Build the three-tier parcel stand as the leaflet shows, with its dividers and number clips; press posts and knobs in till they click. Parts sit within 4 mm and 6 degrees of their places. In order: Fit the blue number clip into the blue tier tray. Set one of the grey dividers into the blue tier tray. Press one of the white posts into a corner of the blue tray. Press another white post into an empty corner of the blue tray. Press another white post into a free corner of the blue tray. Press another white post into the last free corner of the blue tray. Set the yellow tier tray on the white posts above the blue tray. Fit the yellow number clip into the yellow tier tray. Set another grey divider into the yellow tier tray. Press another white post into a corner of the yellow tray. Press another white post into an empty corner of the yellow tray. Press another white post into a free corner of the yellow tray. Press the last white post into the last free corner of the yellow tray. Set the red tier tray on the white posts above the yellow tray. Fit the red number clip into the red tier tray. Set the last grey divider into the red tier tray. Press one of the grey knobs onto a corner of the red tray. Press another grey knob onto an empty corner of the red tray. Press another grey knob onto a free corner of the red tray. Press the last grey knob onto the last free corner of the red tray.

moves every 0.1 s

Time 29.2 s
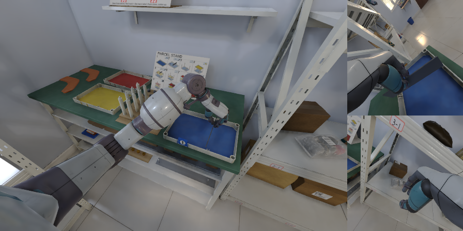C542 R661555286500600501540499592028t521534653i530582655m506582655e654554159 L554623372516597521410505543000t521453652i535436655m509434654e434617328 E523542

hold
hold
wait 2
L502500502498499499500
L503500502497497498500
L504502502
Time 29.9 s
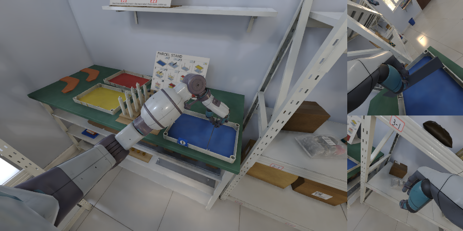C542 R661555286500600501540499592028t521534653i530582655m506582655e654554159 L554622373517597519409508541000t521453652i535436655m509434654e435618328 E523542

L502504501
L501507500t504475490m498513493
L500510500
L499510500500499500500
L499509500
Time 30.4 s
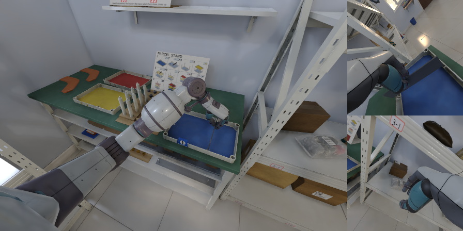C542 R661555286500600501539499592028t521534653i530582655m506582655e654554159 L555626373517597518409508540000t521453652i535436655m508434654e435619327 E523542

L498506498500499500500
L498505497499499500500
L499503498499500500500
L501503499498501501500
L503502500498502501500
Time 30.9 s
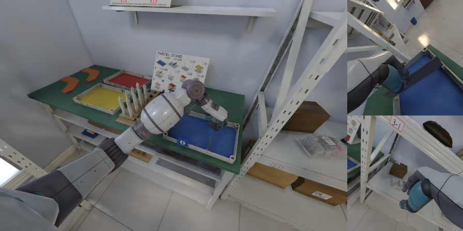C542 R661555286500600501540499592028t521534653i530582655m506582655e654554159 L555629372516597517408509539000t521453652i534436655m508434654e435620326 E523542

L503503501498502501500
L501506502
L499509502499499501500
L499510501
L500510501499499500500
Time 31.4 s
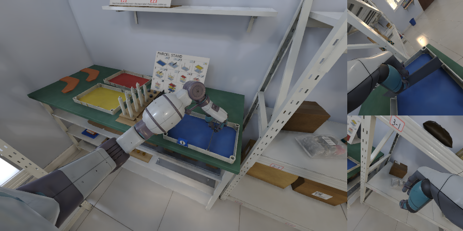C542 R661555286500600501539499592028t521534653i530582655m506582655e654554159 L555632372515598515409508540000t521453652i535436655m508434654e436620326 E523542

L500508501
L500505500
hold
L500501500
hold
hold
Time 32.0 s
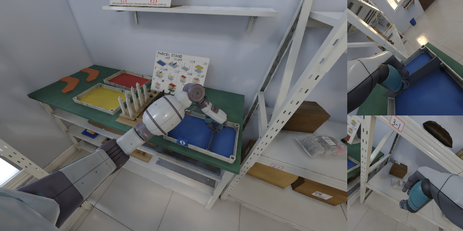C542 R661555286500600501540499592028t521534653i530582655m506582655e654554159 L555634373515598514408509539000t521453652i534436655m508434654e436621325 E523542

Li495515493
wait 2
Lt502487496i499508497m500507497
Lt501500500i501500500m500501500
Li501499500m500499500
Lt500500499
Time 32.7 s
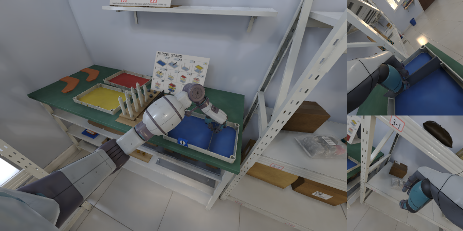C542 R661555286500600501540499592028t521534653i530582655m506582655e654554159 L555634373515598514408509539002t521455653i534434655m508433655e436621325 E523542

Lt500500499i500499499m500499499
Lt500501500i500499500m500499500
Lt500504500i500495500m500495500
Lt500509501i500488500m500490500
Lt500511501i500486500m500488500
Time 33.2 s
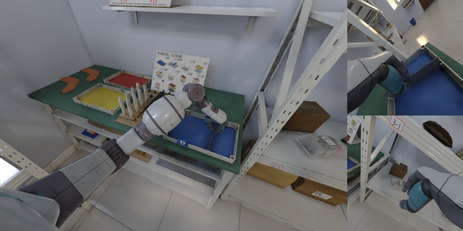C542 R661555286500600501539499592028t521534653i530582655m506582655e654554159 L555634373515598514408509539012t521460652i534428654m508427654e436621325 E523542

Lt500512500i500486500m501488500
Lt500511500i500489500m501489500
Lt501506500
hold
Lt500499500
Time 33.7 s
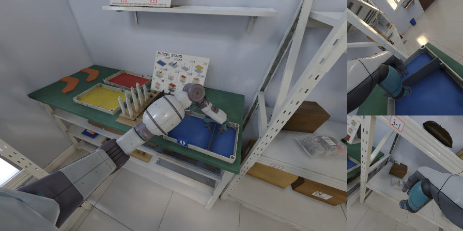C542 R661555286500600501540499592028t521534653i530582655m506582655e654554159 L555634373515598514408509539041t521473653i534412654m509412654e436621325 E523542

hold
hold
L500499500
hold
L500492500
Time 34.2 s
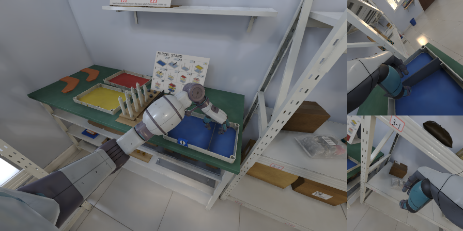C542 R661555286500600501540499592028t521534653i530582655m506582655e654554159 L555634373515598514408509539040t521472653i534412654m509412654e436621325 E523542

L499483500
L490476503500498500500
L474477508499495501500
L457481513498492501500
L447485516497491501500
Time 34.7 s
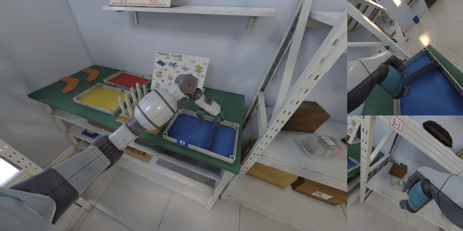C542 R661555286500600502539499592028t521534653i530582655m506582655e654554159 L543624376513598514406508532040t521472653i534412654m509412654e429618327 E523542

L444488517497490501500
L444488517497490501500
L445489517497490501500
L445488517497490501500
L444489517497490502500
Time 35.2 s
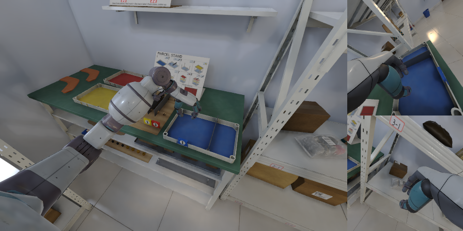C542 R661555286500600502539499592028t521534653i530582655m506582655e654555159 L515618385510599511401508515040t521472653i534412654m509412654e409614324 E523542

L443489518497490502500
L444488518497490502500
L444489517497490502500
L445489517498489502500
L444489517498489501500
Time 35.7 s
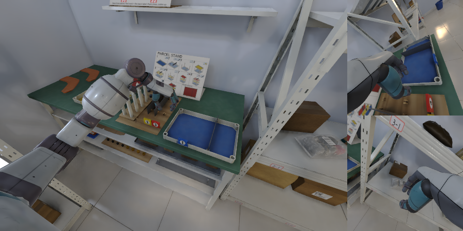C542 R661555286500600502539499592028t521534653i530582655m506582655e654555159 L487612394505600508400506496040t521472653i534412654m509412654e390608320 E523542

L444488517497490501500
L444488518497490501500e473486492
L444489518497490502500e475486492
L444489517497490502500
L444487518498490502500
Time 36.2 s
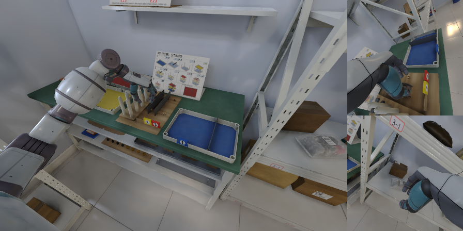C542 R661555286500600502539499592028t521534653i530582655m506582655e654554159 L459606403503600503402504479040t521472653i534412654m509412654e376600316 E523542

L446489517498490502500
L450491516498490502500
L456495513498491501500
L465498510498494501500
L476500507499496501500
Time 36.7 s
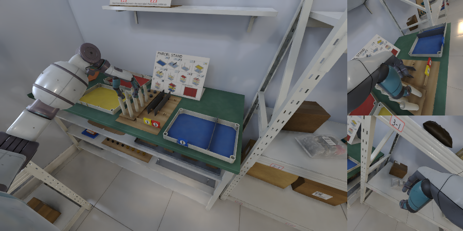C542 R661555286500600502539499592028t521534653i530582655m506582655e654554159 L438603409501600500406501466040t521472653i534412654m509412654e367594312 E523542

L486499505
L495500502500499501500
hold
L501500500
hold
hold
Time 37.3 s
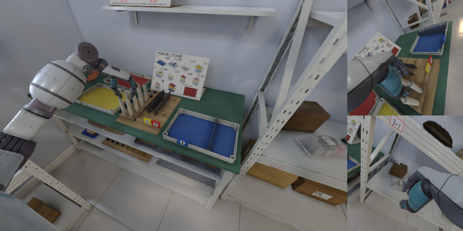C542 R661555286500600501540499592028t521534653i530582655m506582655e654554159 L434603410500600500407500464040t521472653i534412654m509412654e366592312 E523542

L499506499500499500500t500497500i500503500m500503500
L499513498t500496500i500504500m500504500
L499521498t500496500i500504500m500504500
L500524499t500497500i500504500m500504500
L500522500t500497500i500504500m500504500
